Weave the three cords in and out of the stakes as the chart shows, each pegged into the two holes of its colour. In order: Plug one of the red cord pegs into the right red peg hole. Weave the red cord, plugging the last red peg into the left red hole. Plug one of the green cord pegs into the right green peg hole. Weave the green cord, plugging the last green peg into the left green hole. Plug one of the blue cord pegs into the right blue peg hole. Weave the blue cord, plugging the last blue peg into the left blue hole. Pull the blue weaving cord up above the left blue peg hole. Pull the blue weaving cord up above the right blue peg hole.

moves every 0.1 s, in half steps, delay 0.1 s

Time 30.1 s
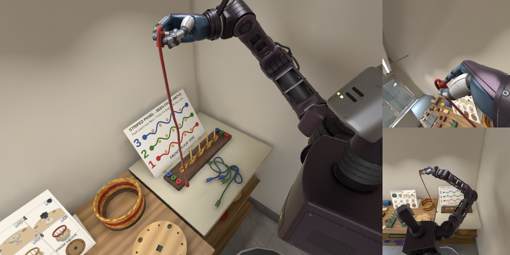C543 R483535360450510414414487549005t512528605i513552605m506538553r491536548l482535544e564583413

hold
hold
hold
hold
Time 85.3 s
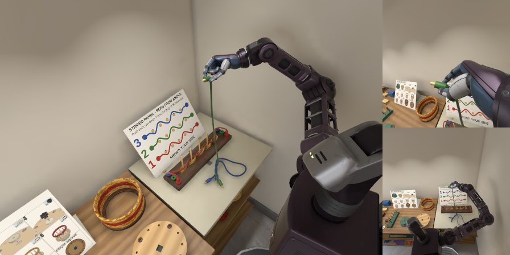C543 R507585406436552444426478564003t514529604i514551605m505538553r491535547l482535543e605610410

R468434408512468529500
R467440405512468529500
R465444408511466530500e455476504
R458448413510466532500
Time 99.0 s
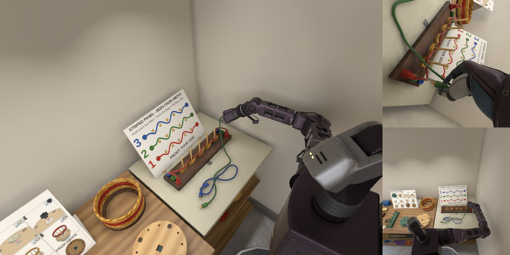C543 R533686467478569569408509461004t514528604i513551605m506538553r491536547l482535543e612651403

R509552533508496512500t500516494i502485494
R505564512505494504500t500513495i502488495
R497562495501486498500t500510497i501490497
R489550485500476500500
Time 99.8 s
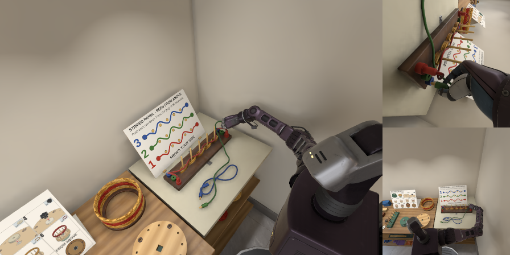C543 R531702471456562565418501443004t513528604i513551605m506538553r491536547l482535543e600666400

hold
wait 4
R498498499
hold
hold
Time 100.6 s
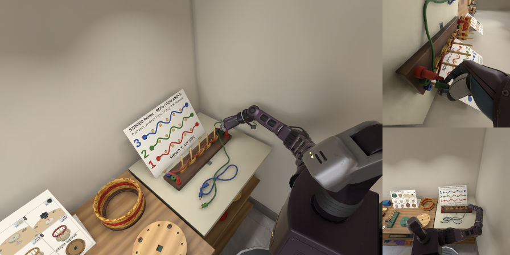C543 R529702470452562562421501438004t513528604i513551605m506538553r491536547l482535543e598666401

hold
R498502496
R497506495t501510497i502491497
R498510493t500509498i501492498
R499512494
R500512497t501508498
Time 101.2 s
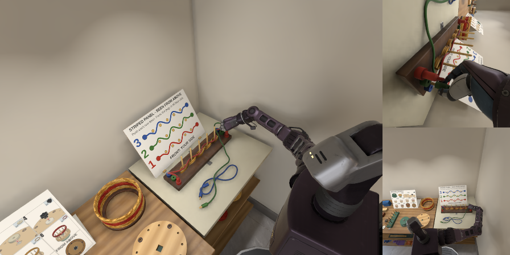C543 R529704469452562562421501438005t513528604i513551605m506538553r491536547l482535543e598667400

R500510500t501509497
R500508500
R502506501
Rt501508498
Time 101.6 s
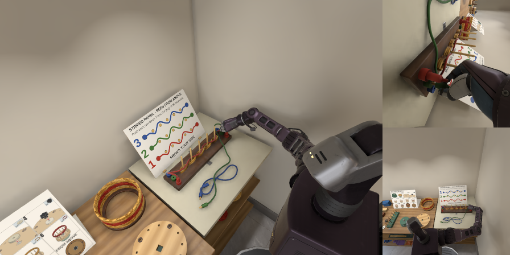C543 R529706470452562562421501438004t513528604i513552605m506538553r491536547l482535543e597668400

Rt501510497i502489497
R500502497t501512496i502487496
Rt501513495i502486495
Rt502515495i503484494
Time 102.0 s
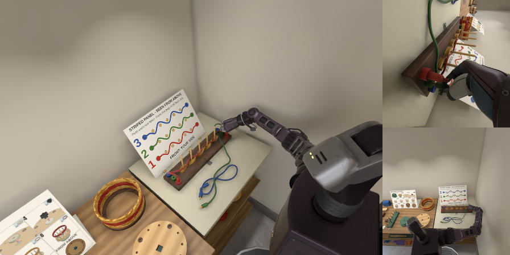C543 R529706470452562562421501438004t512529604i513552605m506538553r491536547l482535543e597668400

Rt502516494i503482493
R500504500500500500500t503523490i504476489
R498506499497500503500t503524490i505475489
R498506499496500505500t503524489
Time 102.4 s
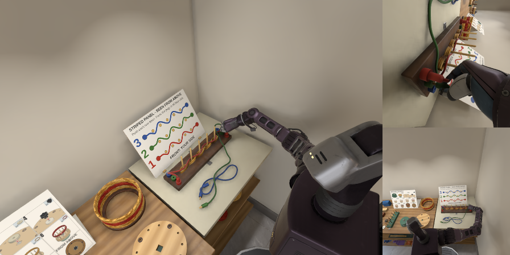C543 R529706470452562562421501438003t512529604i513552605m506538553r491536547l482535543e597668400

R500506500i504475488
R502508501
R500510500
R500512500
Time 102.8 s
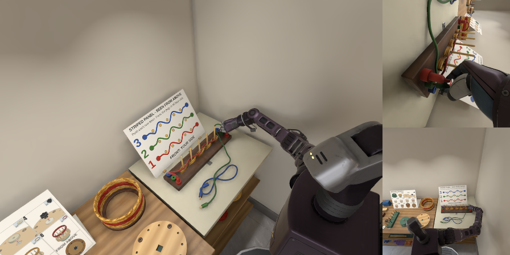C543 R529707470450562561421498438003t511530604i513552605m506538553r491536547l482535543e595668400

R500510500
R501510498
hold
hold
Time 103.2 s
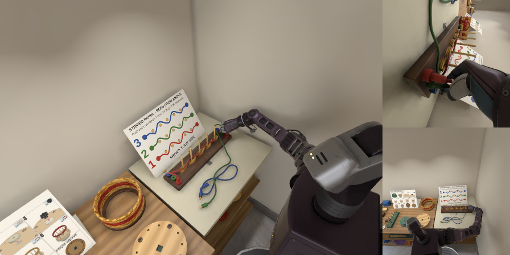C543 R529708470450561561421498438002t511530604i513552605m506538553r491536547l482535543e595669400

hold
R500504500t504521491i504476490
R500500500t503510496i502487495m500498503r500500501l500500502
R500494500497502497500t502498500i500499499m500499507r500499504l501497504
R498488499494506498500t501493501i499503500m500499509r500498505l501498506
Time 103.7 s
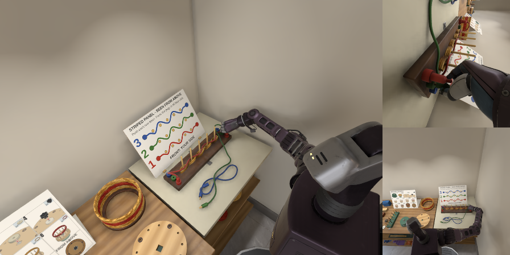C543 R529708470450562561421498438002t511530604i514552606m506537553r491536547l482535543e595669400

R496478499487512497500t501493501
R494470498478522495500t501494501i500503500l500500503
R494472498461536491500t501498500i500501500r500500502
R492480501446548486500l500500501
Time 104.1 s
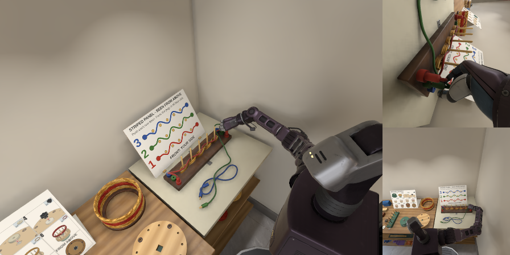C543 R529705470457568559417495445011t513523605i513555605m506536562r491534552l482533549e597667401

R492486504438556484500t500501500r500500502
R493492505433558483500
R495496506433560483500r500500501
R495500506435558485500r500500501
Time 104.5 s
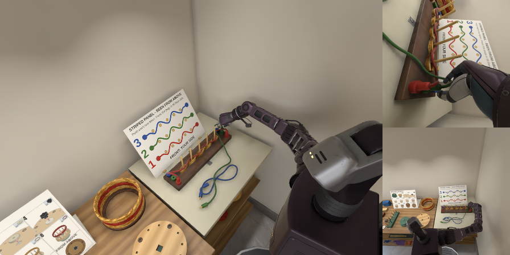C543 R529703470483591537402490481011t513523605i513556605m506536562r491534554l482533550e595660406

R495500506446550486500
R497500503461536491500
R498500499478520495500
R500498497
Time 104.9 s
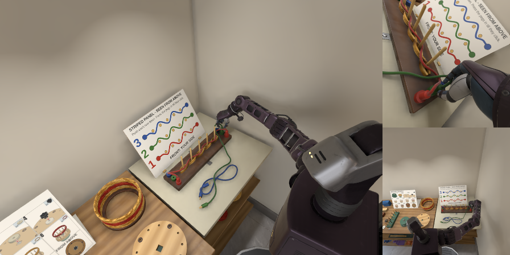C543 R528703471499600504402499517011t513523605i513556605m506536562r492534555l482533550e583655409

hold
R500498497
hold
Rt499505500i500495500
R501498496
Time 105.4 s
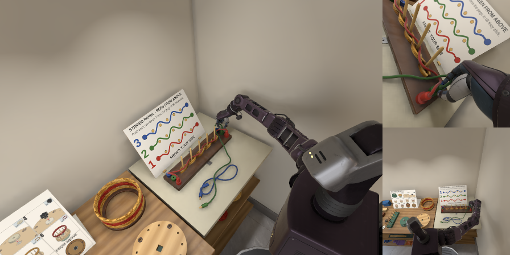C543 R528703471500600500402500520011t513523605i513556605m506536562r492534555l482533550e582655410

Rt499505500i500495500
Rt500505500i500494500
R500500497t500505500
R500502497t501505500i501494500
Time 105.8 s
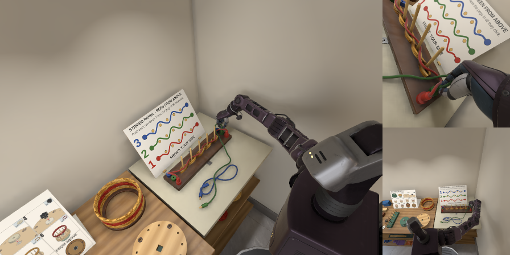C543 R528703470500600500402500520002t512529605i513549606m506536562r492534555l482533550e582655409

R500508497t501506498i501493498
R500512497t501510497i502489497m500500499r500500499l500500499
R500518497t501511496i502489496m500500498r500500498
R500524497t501511497l500500498
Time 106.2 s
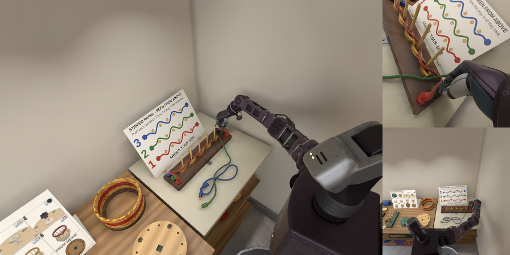C543 R528704470500600501402499521000t512530605i513548606m506536562r492534555l482533549e582655409

R500528497m500500498
R500532497
R501526498
hold
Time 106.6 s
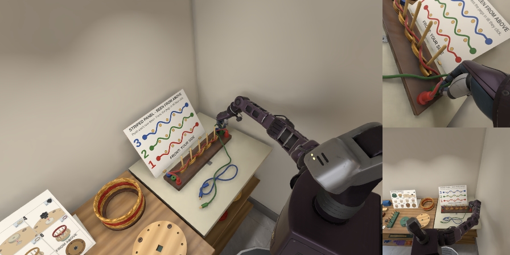C543 R528705470499600501402499521000t512530605i514548606m506536560r492534553l482533548e581655409

hold
R501520498t501510497m500500499r500500499
R501514498t501505498i501494498m499500500r500500499
R501502498t501497499i500503499m500500502r500500501l501500501
R501486498t500491500i499510500m500500503
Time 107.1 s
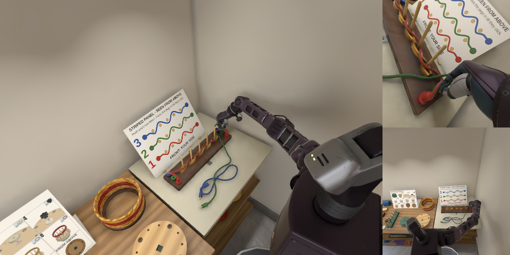C543 R528705470499600501402499521000t512530605i514548606m505536559r492534552l482533548e581655409

R500464497t500490500i499510499m500500502
R498444496t500491500i499509499m500500501r500500502l500500502
R499432486500504497500t500496500i499503500m500500501
R501430474501508493500
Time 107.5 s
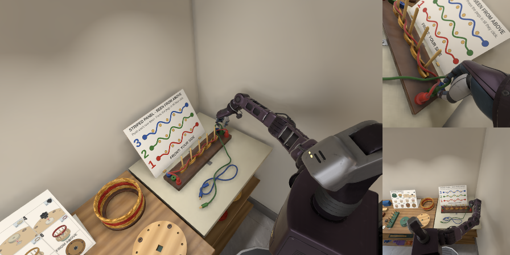C543 R528700470500600500402500520014t512521604i513558605m505536562r492534554l482533549e583654410

R501452443500518484500e565480500
R501476412501528477500i500499500
R499504379502536473500
R496520364505540475500
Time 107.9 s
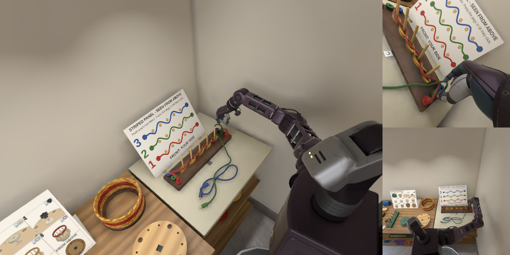C543 R529690461510599501406509532016t512520604i512559606m505536562r492534555l482533550e595650410

R490528356508542484500e535488493
R486530358511542491500e517488498
R483532358512540502500e500490503
R482532362513538513500e489500504
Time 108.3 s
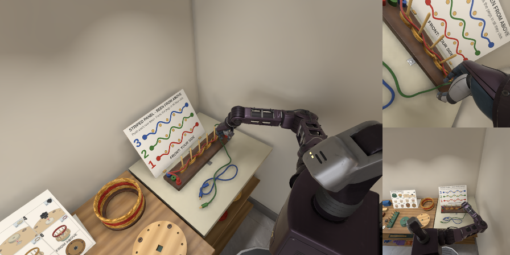C543 R528694434523597502420518557016t512520604i512559606m505536562r492534555l482533550e603647409

R483526384507530519500e489510501
R485520406502520523500e490518497
R486518420501516524500e486506501
R484520416497516529500e482498506
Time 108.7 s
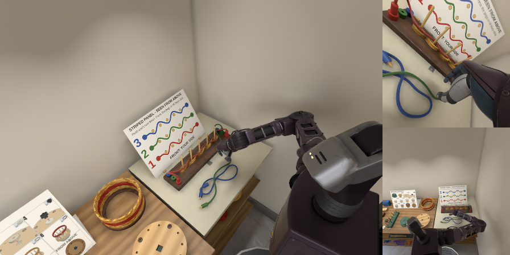C543 R525700411513599504432506573016t512520605i512559606m505536562r492534555l482533550e601649409

R478524398490518544500e484516497
R471530385479520556500e492544485
R468534385470520561500e501560474
R467532399463520560500
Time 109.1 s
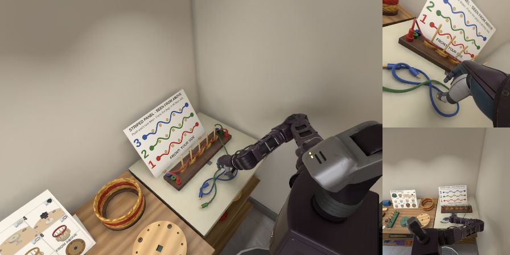C543 R520705391486599498442493581016t512520605i512559606m505536562r492534555l482533550e598653408

R465528414458516556500
R468526429459512549500
R474518450469508537500
R483512467479506525500
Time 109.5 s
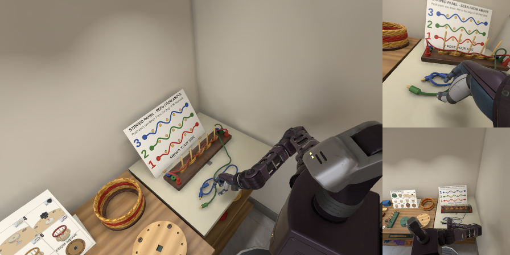C543 R512710373449583477454496589016t512520605i512559606m505536562r492534555l482533550e599665401

R492506485490504512500
hold
R498500499
hold
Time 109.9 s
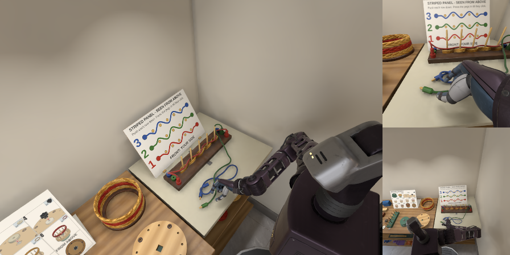C543 R510711369440574471457500590016t512520605i512559606m505536562r492534555l482533550e601668399

hold
hold
hold
R497500500
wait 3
R488508493
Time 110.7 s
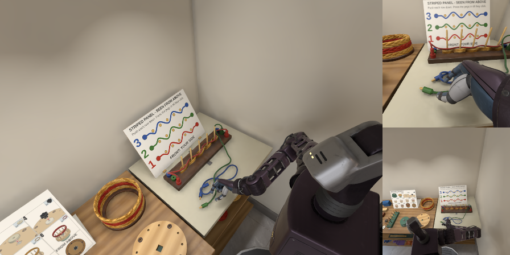C543 R509711369440574471457500590016t512520605i512559606m505536562r492534555l482533550e600668399

R475516487
R461526481500498500500
R457532477e459534484
R463536479
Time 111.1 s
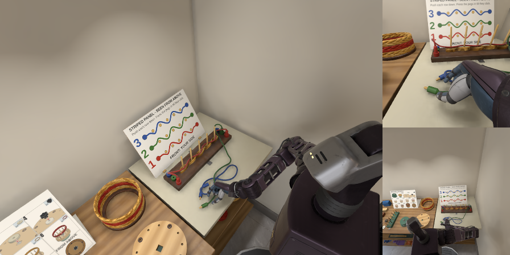C543 R504715366440574471456500590016t512520605i512559606m505536562r492534555l482533550e597672396

R473534485
R486526491
R494516495
R500508497
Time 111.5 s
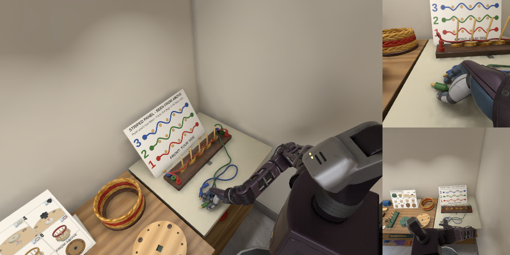C543 R500721364440574470456500590016t512520605i512559606m505536562r492534555l482533550e591678393

hold
hold
Rt499505500i500494500
hold
R498504499i500493500
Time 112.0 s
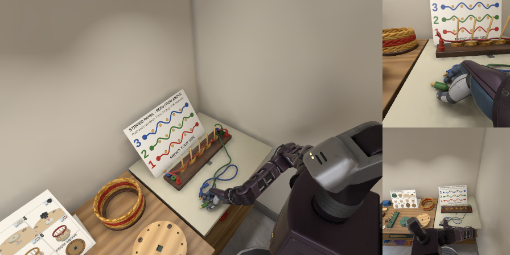C543 R500721364440574470456500590015t513520605i513558606m505536562r492534555l482533550e591678393

Rt499505500i500493500
Rt499505500i500493500
Ri501492499
Rt500501500i501491499
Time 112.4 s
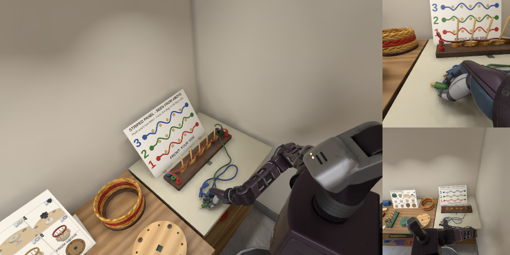C543 R499721364440574471456499590007t513526605i513553607m505536563r492534555l482533550e591678393

Rt500511497i502485496m500500499r500500499l500500499
Rt501521492i504476490m500500497r500500497l500500498
Rt502529487i506469484
R500504497m500500497l501500498
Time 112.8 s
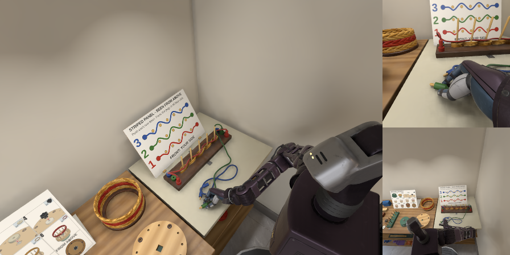C543 R499721364440574471456499590004t513526605i513549607m505536562r492534554l482533549e591678393

R498498499t502528488m500500497r500500498l501500498
R498490499r500500498
R500474500m500500497r500500498l500500498
R503456503t502522492i504477490r500500498l500500498
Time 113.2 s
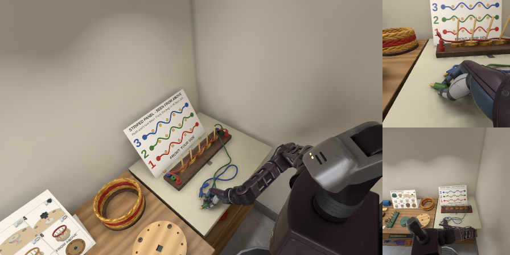C543 R499721364440574470456500590003t513527605i514549607m505536558r492534552l483533547e591678393

R510444519503502497500t502515496i503484494m500500497r500500498
R518440538505506497500r500500498l500501498
R530444564509510495500i502484494m500500498r500501498e526442540
R539450585511512493500t503516495m500501498l500501498e537428544
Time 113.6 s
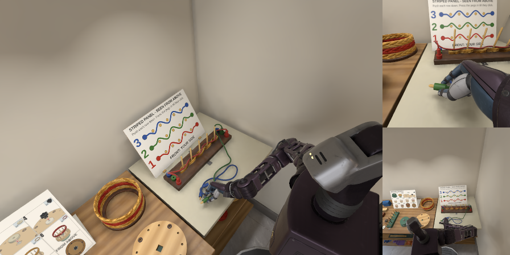C543 R501711368440576473457499590004t512526605i516548607m505537555r492534549l482533545e593673397

R544456597512514492500e545418540
R547458599512516492500e548416533
R547458602515516492500r500501499l500501499
R547458602515516492500
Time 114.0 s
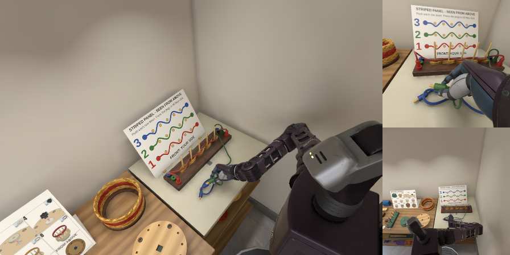C543 R510702386442580484466494594005t511526605i514548607m505537553r492535548l482534543e601658405

R547458602515514492500
R547458602513516490500
R547458602513516490500
R547458602515516492500
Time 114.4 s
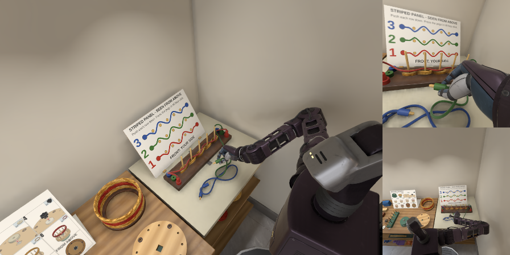C543 R520694407446584498475486596005t512526605i514548607m505537553r492536547l482535542e610641408

R547458602515516492500
R546458604515516492500
R537464602512514492500
R526470597511512493500
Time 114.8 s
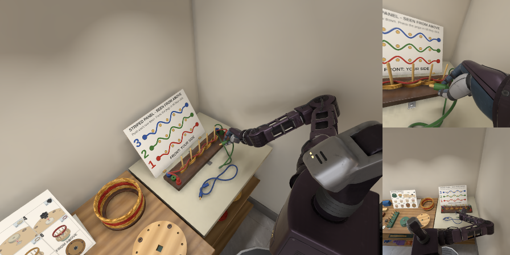C543 R529686429451587511484478596005t512526605i514548607m505537553r492536547l482535542e616627407

R504478589t504517495r499501500
R489488579504504498500
R482494558t504518494i502484494
R484498538t504521493i503481493
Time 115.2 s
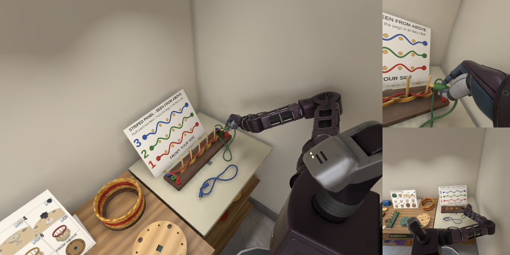C543 R532681447455587518489474596005t512526605i514548607m505537553r491536547l482535542e617626407

R490498515t503518494i502483494
Rt503516495i503485495
R498498499t502516495i503484494
Rt501516495
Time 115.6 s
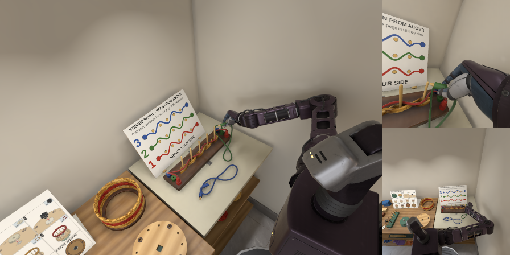C543 R529681452455587519489474596005t514526605i513549607m505537553r491536547l482535542e615628407

R498500499
hold
hold
R487500510
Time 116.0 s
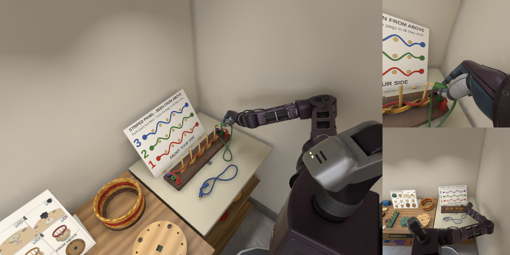C543 R529681453455587519489474596005t514526605i513549607m505537553r491536547l482535542e615629407

R471500522
R451498540
R442500551500500497500
R441508552500492487500e435550516
